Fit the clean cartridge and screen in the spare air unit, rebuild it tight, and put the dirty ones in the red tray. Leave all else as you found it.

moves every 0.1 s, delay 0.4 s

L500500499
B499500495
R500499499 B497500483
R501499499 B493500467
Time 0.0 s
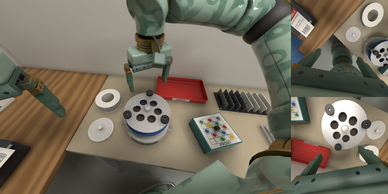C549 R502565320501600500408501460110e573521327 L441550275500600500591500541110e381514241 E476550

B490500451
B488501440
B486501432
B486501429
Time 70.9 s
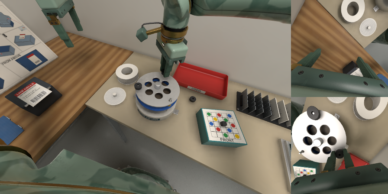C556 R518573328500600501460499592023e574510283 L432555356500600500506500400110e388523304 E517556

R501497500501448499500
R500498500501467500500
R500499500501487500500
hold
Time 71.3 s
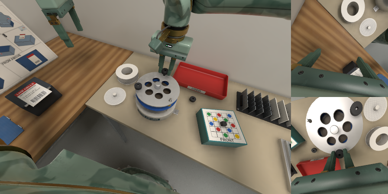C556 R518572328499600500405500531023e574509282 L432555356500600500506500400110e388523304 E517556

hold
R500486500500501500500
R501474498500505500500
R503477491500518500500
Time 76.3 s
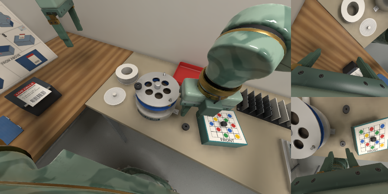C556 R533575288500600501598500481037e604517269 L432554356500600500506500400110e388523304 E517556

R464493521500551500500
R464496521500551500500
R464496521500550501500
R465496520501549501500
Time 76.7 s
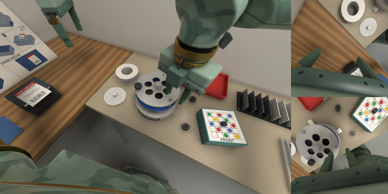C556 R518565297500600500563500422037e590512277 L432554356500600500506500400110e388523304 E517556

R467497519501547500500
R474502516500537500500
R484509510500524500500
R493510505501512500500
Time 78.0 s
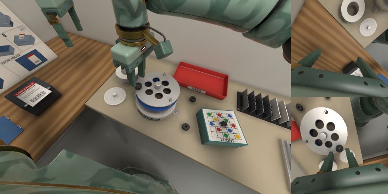C556 R493565312500600500447500415037e560516287 L432554356500600500506500400110e388523304 E517556

R499511499
R500503499500500500472
R500500499
hold
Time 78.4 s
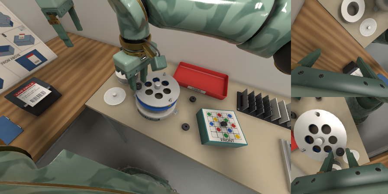C556 R494572312500600500432500426037e562521287 L432554356500600500506500400110e388523304 E517556

hold
hold
hold
R501499500500475500500
R501499500501450500500
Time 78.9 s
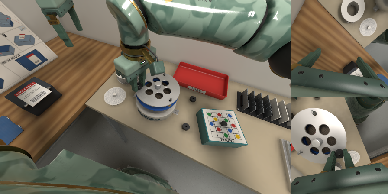C556 R493574312500600500432500426024e562523288 L432554356500600500506500400110e388523304 E517556

R501499500501439500500
R501499500501437500500
R501499500501438500500
R501499500501438500500
R501499500501438501500
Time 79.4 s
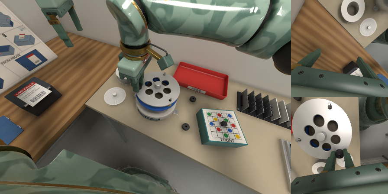C556 R493574312500600500460500408024e562521288 L432554356500600500506500400110e388523304 E517556

R501499500502439501500
R501499500502438501500
R501499500501438501500
R501499500501438501500
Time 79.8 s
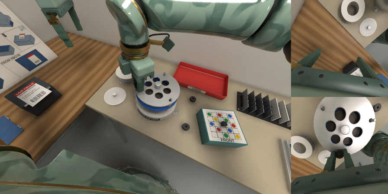C556 R494574312500600499557499418024e561517287 L432554356500600500506500400110e388523304 E517556

R501499500501438501500
R501499500501438501500
R501499500501438500500
R501499500501439500500
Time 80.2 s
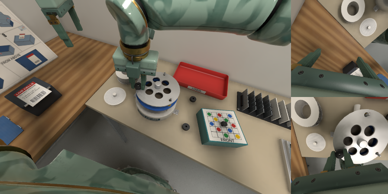C556 R494574312500600500598500482024e561514286 L432554356500600500506500400110e388523304 E517556

R501499500501439500500
R501499500501439500500
R501499500501439500500
R501499500501438500500
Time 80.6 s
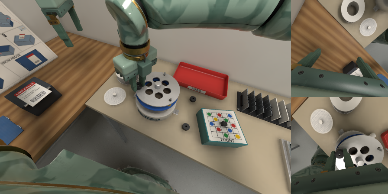C556 R493574312500600500567500574024e560511285 L432554356500600500506500400110e388523304 E517556

R501499500501437501500
R501499500501438501500
R501499500501439500500
R501499500501438500500
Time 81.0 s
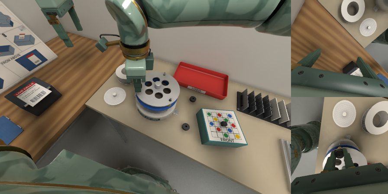C556 R493574312500600500485500599023e560509285 L432554356500600500506500400110e388523304 E517556

R501499500501440501500
R501499500501439501500
R501499500501447501514
R501499500501489501500
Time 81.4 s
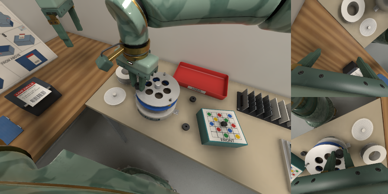C556 R493574312500600500419500558023e559508284 L432554356500600500506500400110e388523304 E517556

R500499500500534500500
R499499499499556500500
R499500499500560500500e502506502
R500500500500561500500
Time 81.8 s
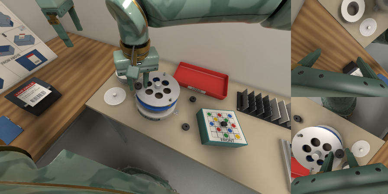C556 R494574312500600500403500475037e559507284 L432554356500600500506500400110e388523304 E517556

R501500500499561500500
R500499499499560500500
R500499499500561500500
R500499499500561500500
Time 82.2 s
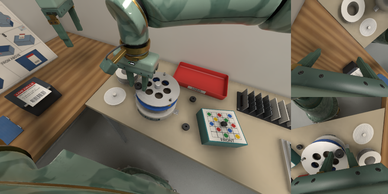C556 R494574312500600500409500542037e560508284 L432554356500600500506500400110e388523304 E517556

R500499499499561500500
R500500499499561500500
R500500500500561499500
R500500500500560499500
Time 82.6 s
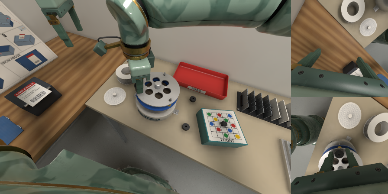C556 R494574312500600500487500599037e560509284 L432554356500600500506500400110e388523304 E517556

R500499499499561500500
R500499499499560500500e503508502
R500499499500561500500
R500500499500561500500
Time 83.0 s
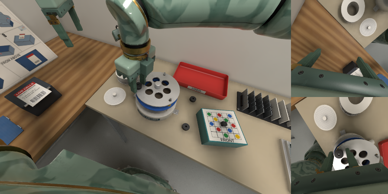C556 R494574312500600500570500572037e560510285 L432554356500600500506500400110e388523304 E517556

R500500499500561500500
R500500500499560500500
R500500500499560500500
R500499499499561500500
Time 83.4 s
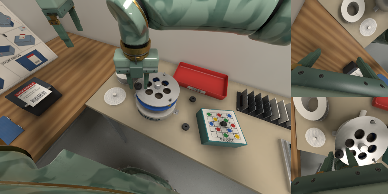C556 R494574312500600500600500491037e561513286 L432555356500600500506500400110e388523304 E517556

R501499499499561499500
R501500499499561499500e500511503
R500500499499560500500
R500500499499561500500
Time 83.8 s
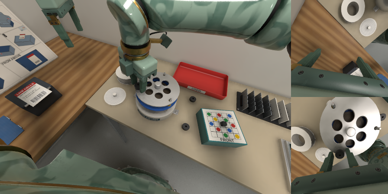C556 R494574312499600500556501417037e562516286 L432555356500600500506500400110e388523304 E517556

R500499500500553500472
R500499499500511500500
R500499501501466500500
R500499501501444500500
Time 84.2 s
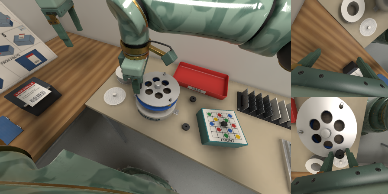C556 R494573311499600500470500405037e562520287 L432554356500600500506500400110e388523304 E517556

R500499500501439500500
R500499500501438500500
R500499500501439500500
R500499500502439501500
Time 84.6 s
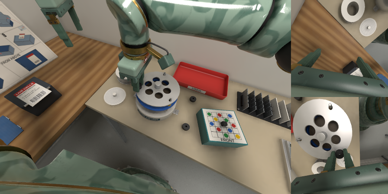C556 R494573311500600500461500408023e562520287 L432554356500600500506500400110e388523304 E517556

R500499500502439501500
R500499499501439501500
R500499499501439501500
R500499499501439501500
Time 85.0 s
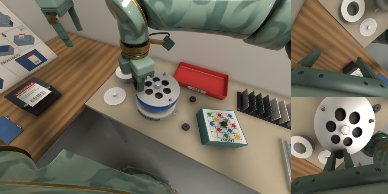C556 R494573312500600499557499418023e561516286 L432554356500600500506500400110e388523304 E517556

R501499499501439501500
R501499499501440501500
R501499499500440501500
R501499499500440501500
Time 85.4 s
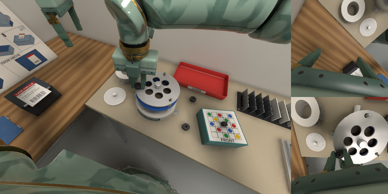C556 R493573312501600500600499495023e560513285 L432554356500600500506500400110e388523304 E517556

R501499499501440501500
R502499499501439500500
R502499500501439500500
R502499500501440500500
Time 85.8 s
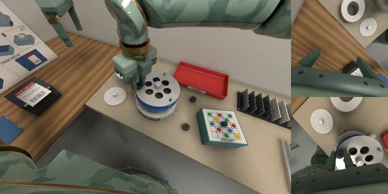C556 R493573312500600500567500574023e560510285 L432554356500600500506500400110e388523304 E517556

R502499500501439500500
R502499500501440501500
R502499501501439501500
R502499501501439501500
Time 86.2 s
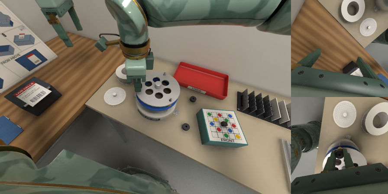C556 R493573311500600500495500600023e560509284 L432554356500600500506500400110e388523304 E517556

R501499501502440501500
R501499501502439501500
R501499501501443501500
R501499501501464501500
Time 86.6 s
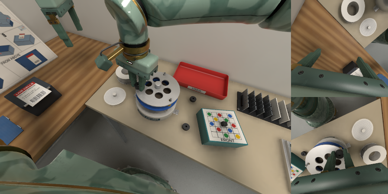C556 R493573311500600499419501558023e559507284 L432554356500600500506500400110e388523304 E517556

R501499501501487501500
hold
hold
R500499501500525501514
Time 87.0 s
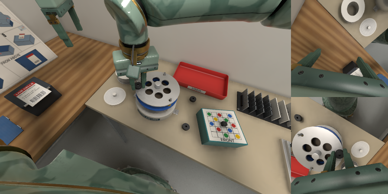C556 R494573311501600500405500469023e559506283 L432554356500600500506500400110e388523304 E517556

R500499501500550500500
R500499500500561500500
R500499499500562500500
R500499499499561501500e502505502
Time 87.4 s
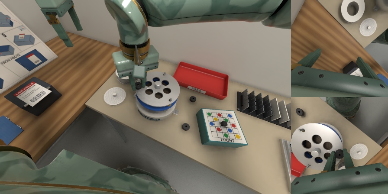C556 R494573311500600500406500467023e559506283 L432554356500600500506500400110e388523304 E517556

R500500500499561501500
R501500500500560500500
R500500499500561499500
R500499499499561500500
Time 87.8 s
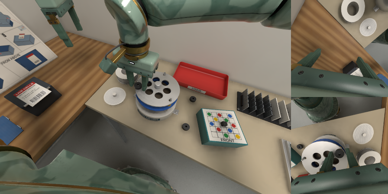C556 R494573312500600500409500542037e559507283 L432554356500600500506500400110e388523304 E517556

R500499499499561500500e502506502
R500500499500561500500
R500500499500560500500
R500499500500561500500
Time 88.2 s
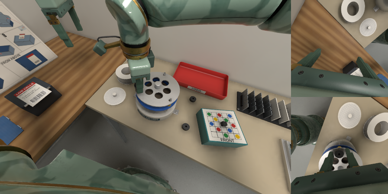C556 R494573312500600500476500597037e560508284 L432554356500600500506500400110e388523304 E517556

R500499499499561500500
R500500499499561500500
R500500499499561499500
R500499499499561499500e502508502
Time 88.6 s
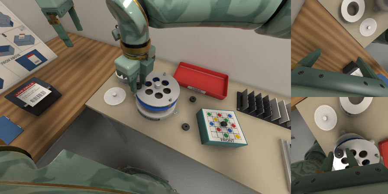C556 R494573312500600500561500580037e561510285 L432554356500600500506500400110e388523304 E517556

R500499499500561500500
R500500500500560500500
R500500500499561500500
R500500499499561500500
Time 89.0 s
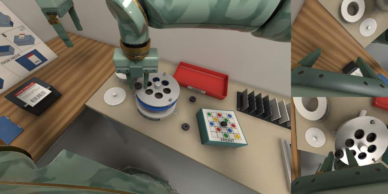C556 R494573312500600500600500490037e561512285 L432554356500600500506500400110e388523304 E517556

R501499499499561500500
R501499500499560499500
R500500499499561499500
R499500499500560500500e500513503
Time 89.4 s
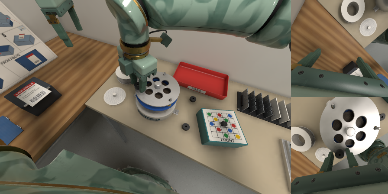C556 R493573312499600500555500417037e561515286 L432554356500600500506500400110e388523304 E517556

R500499499500553500472
R501499500500512500500
R500500499500466500500
R501500500501443500500
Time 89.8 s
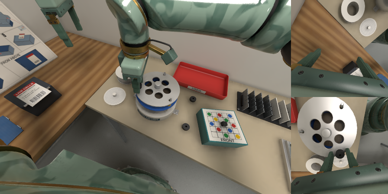C556 R494573312500600500470500405037e562518287 L432554356500600500506500400110e388523304 E517556

R500500500501438500500
R500500500501439500500
R500500500501439500500
R500500500501439500500
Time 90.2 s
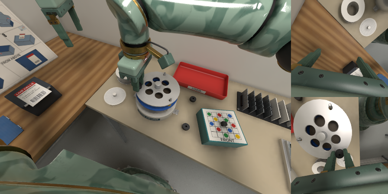C556 R493573312500600500472500404024e562520287 L432554356500600500506500400110e388523304 E517556

R500500500501439500500
R500500500502439501500
R501500499502439501500
R501500499501440501500
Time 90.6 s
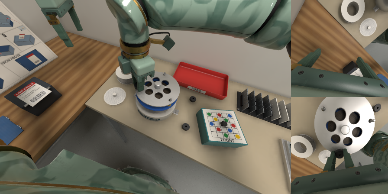C556 R493573312500600499548500412024e561516286 L432554356500600500506500400110e388523304 E517556

R501499499501439500500
R501499499501439500500
R501499499501439500500
R501499499501439501500
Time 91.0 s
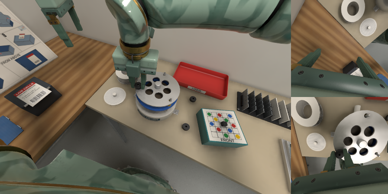C556 R494573312500600500600500494023e561513285 L432554356500600500506500400110e388523304 E517556

R501499499501440501500
R501499499501439500500
R502499500500440500500
R502499500500440500500
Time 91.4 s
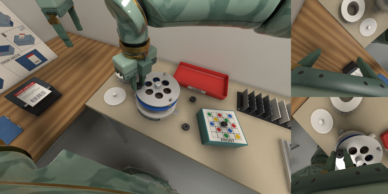C556 R493573312500600500567500574023e560510285 L432554356500600500506500400110e388523304 E517556

R502499500501440500500
R502499500501439500500
R501499500501439500500
R501499501501440501500
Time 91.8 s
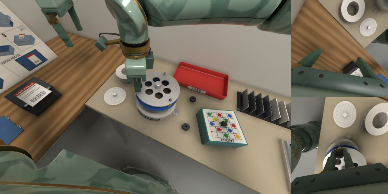C556 R493573312500600500484500599023e560509284 L432554356500600500506500400110e388523304 E517556

R501499501501439501500
R501499501502439501500
R501499501502448501514
R501499501501490501500
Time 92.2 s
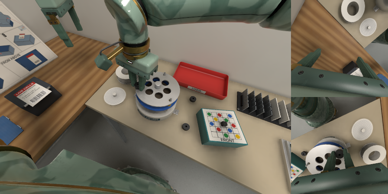C556 R493573311500600499413501549023e559507284 L432554356500600500506500400110e388523304 E517556

R500499500501534501500
R500500500500556500500
R500500499500560500500
R500500499500561500500
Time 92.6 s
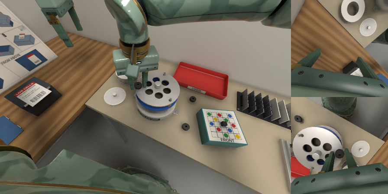C556 R494573312500600500403500475037e559506283 L432554356500600500506500400110e388523304 E517556

R500499499500561500500e501505502
R500499500499562500500
R500499500499561500500
R500499499500560500500
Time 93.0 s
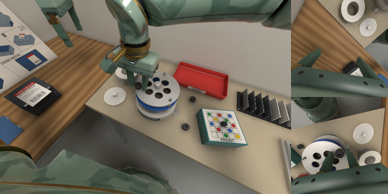C556 R494573312500600500414500551037e559507284 L432554356500600500506500400110e388523304 E517556

R500500499500561500500
R500500499500561500500
R500500499499561500500
R500499499499561500500
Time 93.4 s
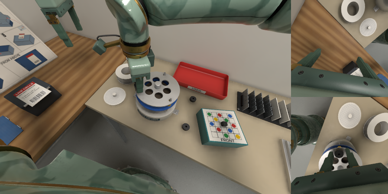C556 R494573312500600500486500599037e560508284 L432554356500600500506500400110e388523304 E517556

R500499500500561500500e503507502
R500499500500561500500
R500500499499561500500
R500500499499561500500
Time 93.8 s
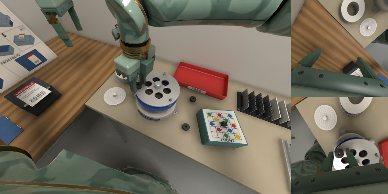C556 R494573311500600500569500573037e560509284 L432554356500600500506500400110e388523304 E517556

R500500499499561499500
R500499499499560499500
R500499499500560500500
R500500500500561500500
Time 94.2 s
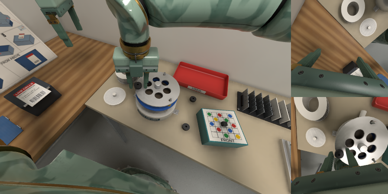C556 R494573312499600500600501491037e561512285 L432554356500600500506500400110e388523304 E517556

R500500500499561500500e500511503
R500500499499561500500
R500499499499561500500
R501499499499561500500
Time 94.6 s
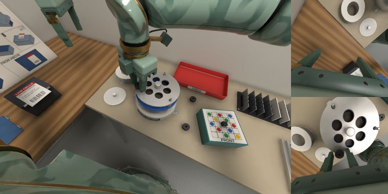C556 R494573311500600500555501417037e561514286 L432554356500600500506500400110e388523304 E517556

R501500500499556499500
R500500500500536499500
R499499499500513500500
hold
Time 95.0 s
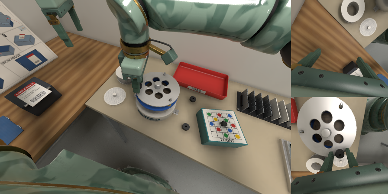C556 R494573312499600500470500405037e562518287 L432554356500600500506500400110e388523304 E517556

R500500499500500500500
hold
hold
R500499499500475500472
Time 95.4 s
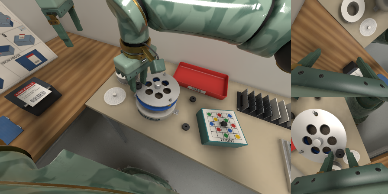C556 R494573312500600500432500426037e562520287 L432554356500600500506500400110e388523304 E517556

R500499499501450500500
R500499500501440501500
R501499500501439500500
R501499500501439500500
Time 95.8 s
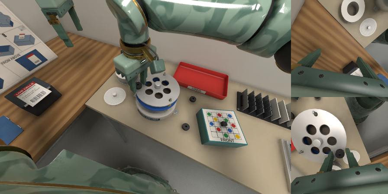C556 R494573312500600500435500424037e562520287 L432554356500600500506500400110e388523304 E517556

R501499500501439500500
R501499500501440500500
R501499500501439500500
R501499500501439501500
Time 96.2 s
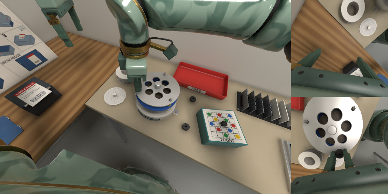C556 R493573312500600500517500401023e561517287 L432554356500600500506500400110e388523304 E517556

R501499500502440501500
R501499500502439501500
R501499500501438501500
R501499500501439501500
